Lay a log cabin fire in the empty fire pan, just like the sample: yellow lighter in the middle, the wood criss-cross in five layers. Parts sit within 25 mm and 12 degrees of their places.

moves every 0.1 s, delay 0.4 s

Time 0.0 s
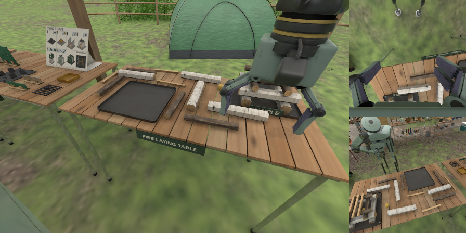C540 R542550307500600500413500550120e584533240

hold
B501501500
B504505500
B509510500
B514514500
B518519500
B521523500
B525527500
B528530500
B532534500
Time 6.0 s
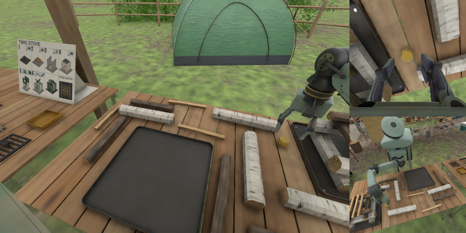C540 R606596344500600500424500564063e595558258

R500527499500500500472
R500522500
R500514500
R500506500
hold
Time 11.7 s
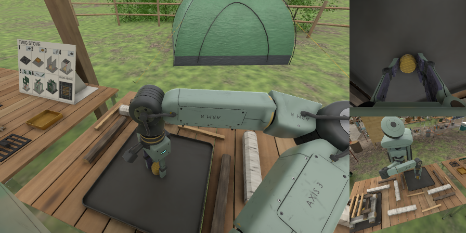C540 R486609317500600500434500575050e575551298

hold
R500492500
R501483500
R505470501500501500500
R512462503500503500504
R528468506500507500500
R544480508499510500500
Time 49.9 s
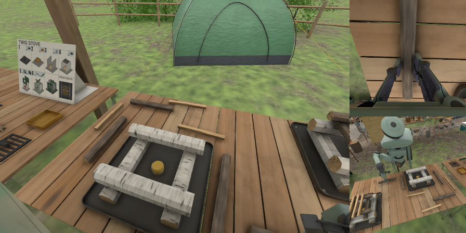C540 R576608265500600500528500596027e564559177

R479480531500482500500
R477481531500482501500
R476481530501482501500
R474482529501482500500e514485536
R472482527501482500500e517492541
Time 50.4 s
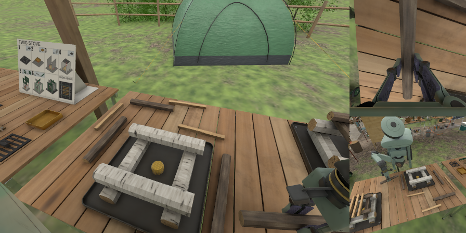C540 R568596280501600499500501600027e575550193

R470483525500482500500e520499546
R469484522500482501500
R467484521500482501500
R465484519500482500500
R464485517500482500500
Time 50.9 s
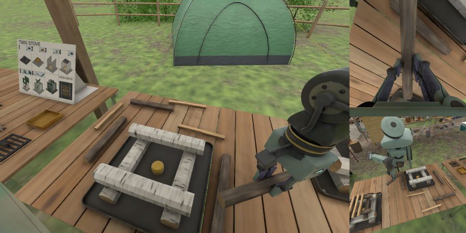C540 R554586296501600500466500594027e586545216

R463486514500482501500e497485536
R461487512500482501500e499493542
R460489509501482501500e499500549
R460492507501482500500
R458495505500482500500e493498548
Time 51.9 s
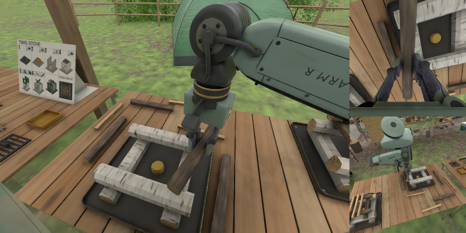C540 R513573311501600500414501550027e584536265

R499506499500498500500
hold
hold
hold
R502503504
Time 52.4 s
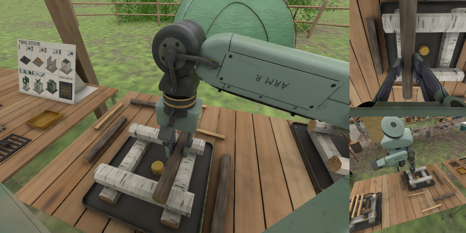C540 R503579311500600500405500533027e582538273

R503508507
R502513506
R501516502
R500513500
R500508500
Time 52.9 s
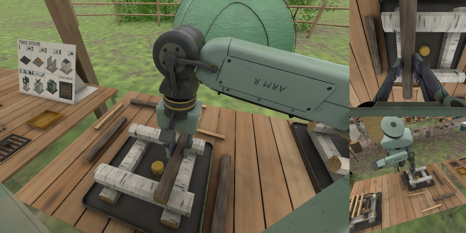C540 R503581312500600500405500532027e583539274

R500503500
R500501500
hold
hold
R500500500500500500512
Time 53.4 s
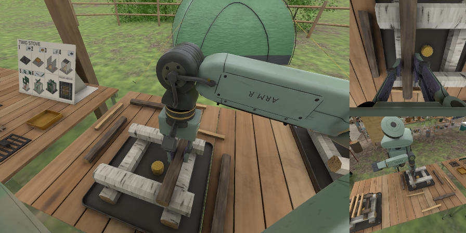C540 R504587313500600500405500532027e584541275

hold
hold
hold
hold
hold
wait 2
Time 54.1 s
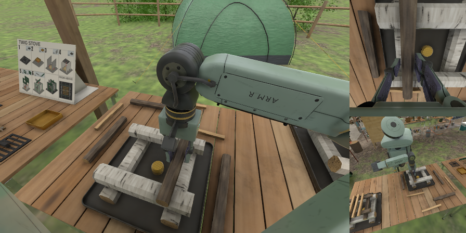C540 R504587313500600500405500532039e584541275

R500493500
R501484500
R504470499e497490494
R509462496500500500505e498489489
R523472491500501500500e508502480
R537491486e518518472
R543509485499501500500e523529467
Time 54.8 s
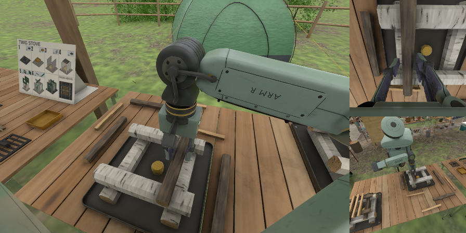C540 R504582313500600500405500532039e583539273

R542523485e521527458
R539531485500501499500e514516444
R536535486500502499500e508511441
R528535489e502507451
R520533493500501500500e501508464
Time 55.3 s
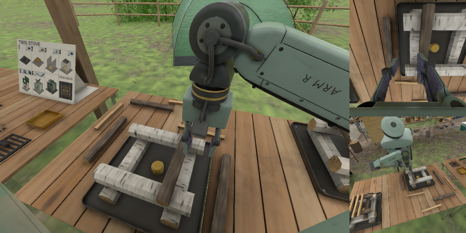C540 R520575307499600500406499534044e591548257

R511524496e502510482
R504515498e502508494
R501508499
R500502500
hold
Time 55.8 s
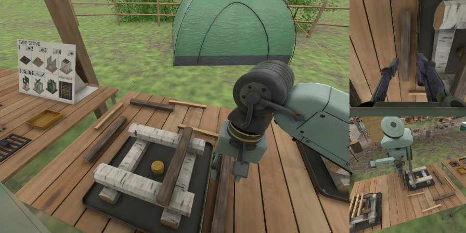C540 R536594301499600500407500536044e594554234

hold
R499508500
R499517500
R500525500
R500528500
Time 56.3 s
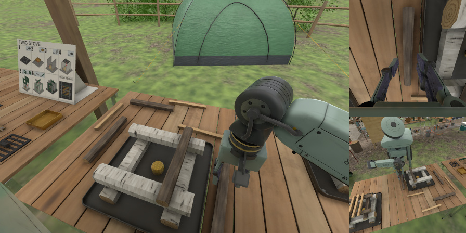C540 R536596300500600500407500536044e594555234

R500521500
R500511500500501500476
R500505500
R500503500e499498498
hold
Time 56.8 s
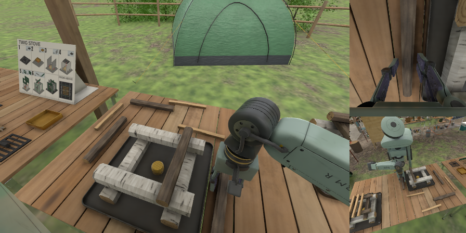C540 R536609300500600500407500536044e596561234

hold
hold
hold
hold
R500493500500500500490
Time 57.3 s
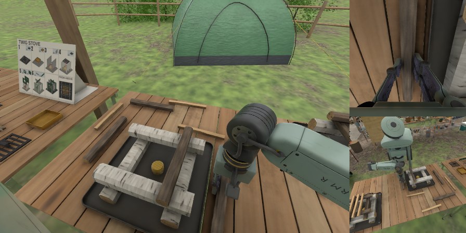C540 R536610300500600500407500537028e596560234

R499483500
R497469501
R494458502500499500500
R488452503e492471513
R482453505e489466517
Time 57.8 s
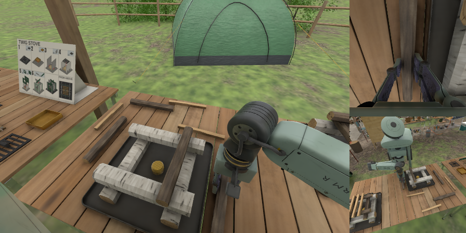C540 R536606300500600500407500537027e595559234

R474456509500499500500e485463525
R467464511e483465529
R460473513e484473541
R455481515500499500500e487487558
R452490516e486498570
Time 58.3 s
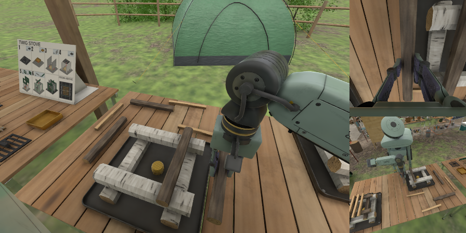C540 R528582303500600500406500535027e590543242

R452497516500499501500e481500565
R451500516e475501562
R450503516e470505563
R451505516e466508559
R452506516500499501500e464507552
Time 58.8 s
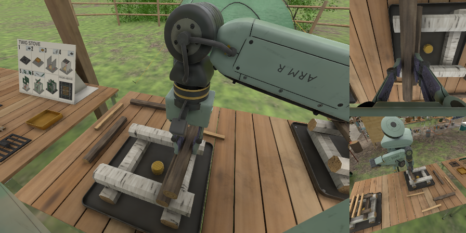C540 R503573311501600500406501534027e581535273

R457508514e465511545
R464510512501499501500e470511535
R476511508
R489509504
R497506502
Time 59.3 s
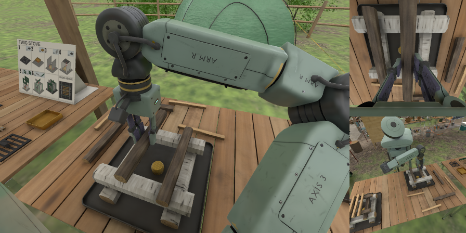C540 R477576320501600499406501533027e562538304

R499502501500500500500
hold
hold
R500505501
R500510502
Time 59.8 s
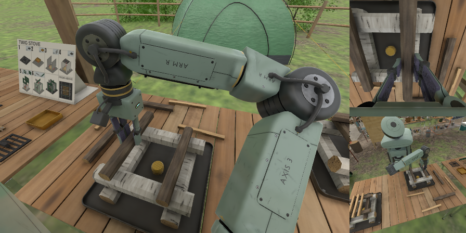C540 R470580322500600500405500532027e557540309

R500514501
R500515500
R500512500
R500507500
R500503500
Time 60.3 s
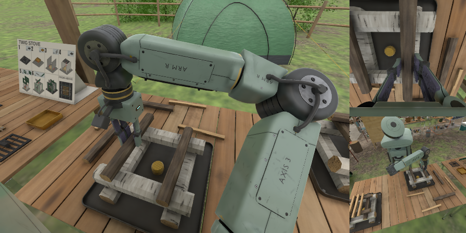C540 R470584323500600500405500532027e557542310

hold
hold
R500500500500500500512
hold
hold
hold
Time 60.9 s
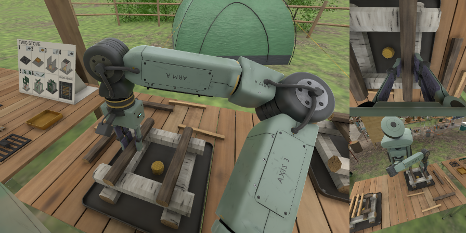C540 R470587323500600500405500532027e557543311

hold
hold
hold
hold
R500493500
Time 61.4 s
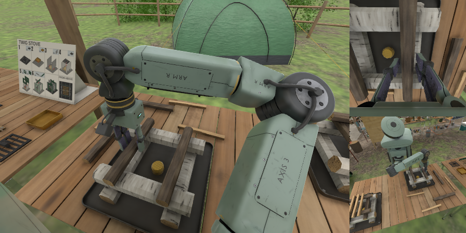C540 R470587323500600500405500532039e557543311

R500484500
R499470501
R495463504500500500512
R482473514
R469490525
R463505531e461509527
R461514532500499500500e460517529
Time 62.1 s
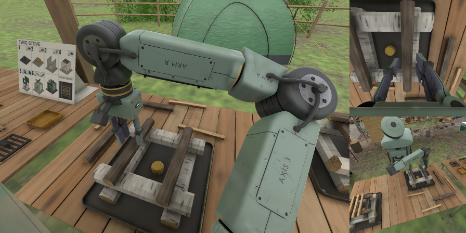C540 R469576324500600500405500532040e555539310

R462520531
R463522530
R466524528
R467528527
R473531523
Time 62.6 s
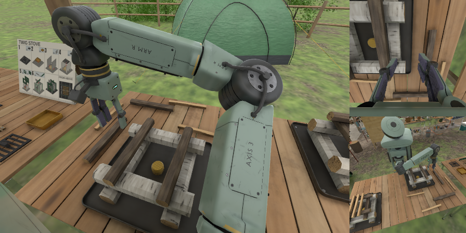C540 R450578339500600499405501532051e535541322

R481530516
R489524509501499501500
R495516504
R499508501
hold
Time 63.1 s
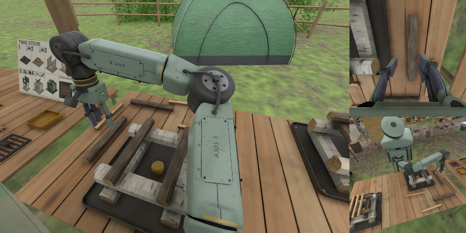C540 R435592352501600499405501532051e520549328

hold
hold
R499509500
R499518500
R500526500
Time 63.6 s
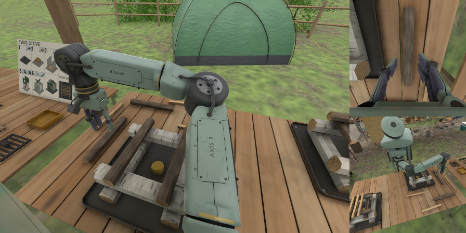C540 R433596353500600500405500531051e519551329

R500527500500500500469
R500523500
R500513500
R500506500
R500502500
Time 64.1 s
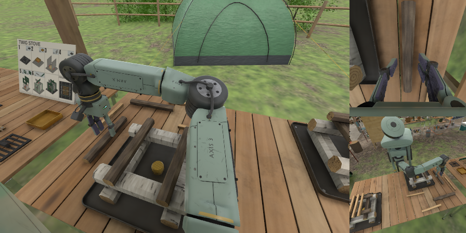C540 R433607353500600500405500531050e520555331

hold
hold
hold
R500493500500500500490
R501484499500501500500
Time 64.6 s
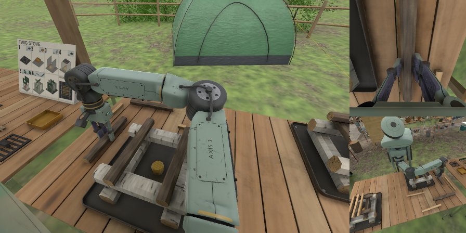C540 R433610353500600500405500531028e521557331

R502471497500504500500
R503463496500509500500
R505463494500513499500
R507464492500516499500
R510468490500518500500
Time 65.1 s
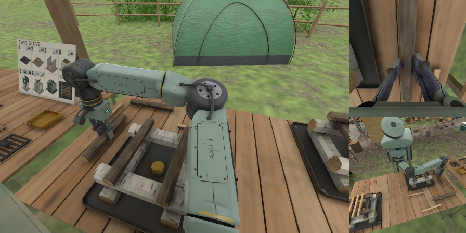C540 R434603352500600500406500533027e521554330

R512470488500518500500
R515472484500518500500e513485490
R516474482500517500500e514494494
R518477480500518500500e516495494
R519482479499518500500e518489489
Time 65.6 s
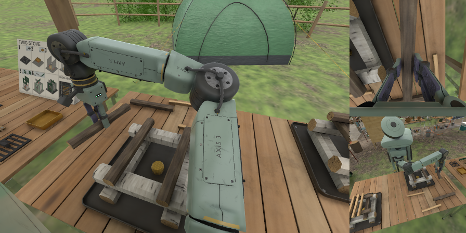C540 R438585348500600500420500560027e524542325

R521484477499518499500e521486485
R522486476499517499500e520494490
R522489476499517500500e521501494
R523491476499518500500e523499490
R524493475500518500500e524493484
